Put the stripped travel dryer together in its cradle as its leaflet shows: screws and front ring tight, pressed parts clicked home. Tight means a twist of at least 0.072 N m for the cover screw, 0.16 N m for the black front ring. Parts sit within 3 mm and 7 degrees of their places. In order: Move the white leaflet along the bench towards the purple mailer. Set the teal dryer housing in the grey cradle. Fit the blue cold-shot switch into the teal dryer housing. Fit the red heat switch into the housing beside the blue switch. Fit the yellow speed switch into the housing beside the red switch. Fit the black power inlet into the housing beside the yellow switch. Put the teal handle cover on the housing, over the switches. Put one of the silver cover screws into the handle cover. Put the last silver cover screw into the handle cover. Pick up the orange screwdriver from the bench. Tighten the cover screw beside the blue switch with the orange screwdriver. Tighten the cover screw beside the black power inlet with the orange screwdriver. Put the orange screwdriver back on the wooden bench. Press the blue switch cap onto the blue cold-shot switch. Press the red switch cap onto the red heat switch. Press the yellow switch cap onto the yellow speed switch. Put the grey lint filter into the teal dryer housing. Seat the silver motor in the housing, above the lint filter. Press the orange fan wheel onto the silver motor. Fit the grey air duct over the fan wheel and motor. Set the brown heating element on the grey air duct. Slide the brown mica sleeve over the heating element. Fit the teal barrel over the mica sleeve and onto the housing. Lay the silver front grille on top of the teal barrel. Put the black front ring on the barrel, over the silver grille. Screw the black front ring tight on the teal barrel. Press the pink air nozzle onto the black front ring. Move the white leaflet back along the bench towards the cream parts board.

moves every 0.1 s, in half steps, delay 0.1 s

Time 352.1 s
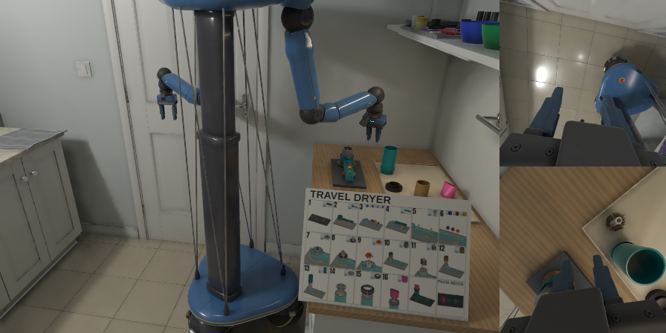C524 R648642646517597520574501433031e564592603 L388636716500600500599500483056e447596666

R595548502489524508500
R573552501493516505500
R549546499495510503500
R528536500
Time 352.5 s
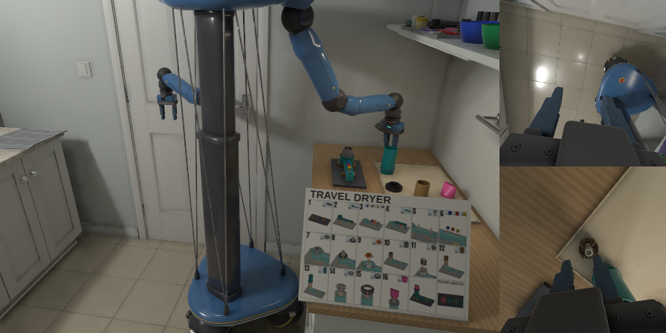C524 R665653646513599511564500423031e584581610 L388636716500600500599500483056e447596666

R512520500500502500500
R502506500
hold
hold
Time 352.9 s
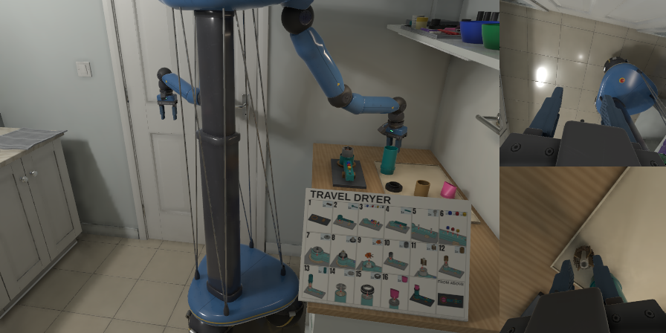C524 R667655646513599511563500422031e587579611 L387636716500600500599500483056e447596666

R500510500
R500522498
R500524498
R500520500
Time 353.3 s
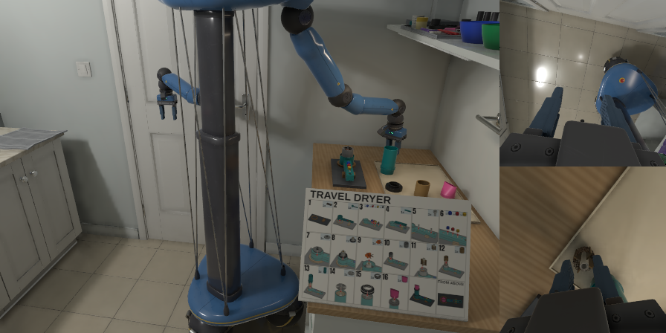C524 R667659646513599511563500423031e587579611 L387636716500600500599500483056e447596666

R498514500
R498510500
hold
hold
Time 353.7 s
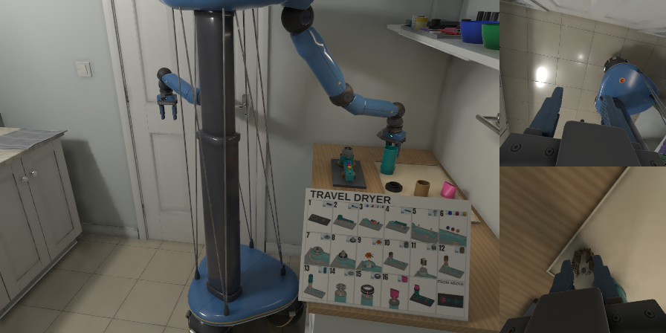C524 R666661646513599511563500423031e588578612 L387636716500600500599500483056e447596666

R502498500500500498470
hold
R500500500500500500500
hold
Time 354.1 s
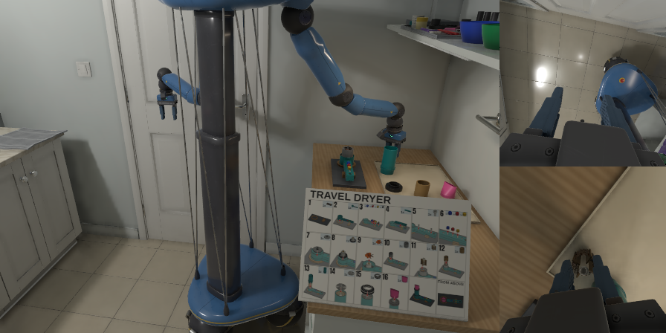C524 R667661646514598511563500423031e588578612 L387636716500600500599500483056e447596666

hold
hold
hold
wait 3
R496480499
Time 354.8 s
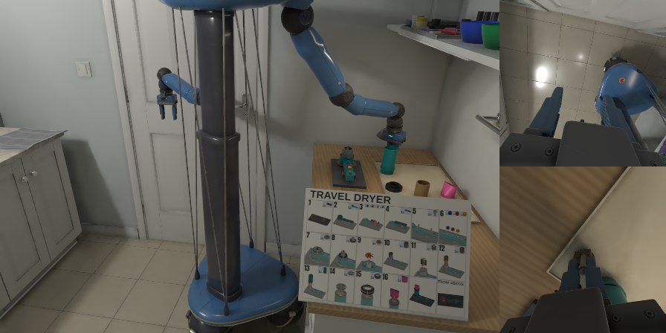C524 R667661646513598511563500423013e588578612 L387636716500600500599500483056e447596666

R486458500
R460444498500502500500
R432436498
R410432497500504500500
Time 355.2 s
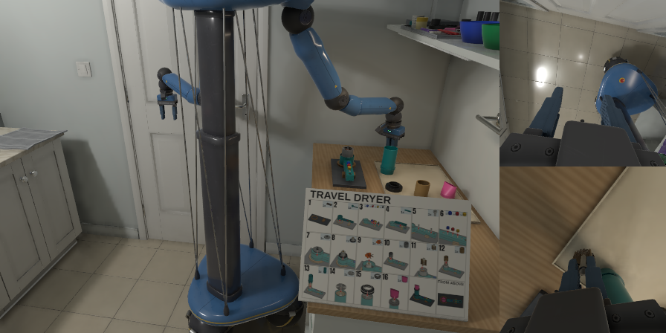C524 R661652646514598511562500422013e577586608 L388636716500600500599500483056e447596666

R397430497500506502500
R391436496500506502500
R389442498500506502500
R391454498500508502500
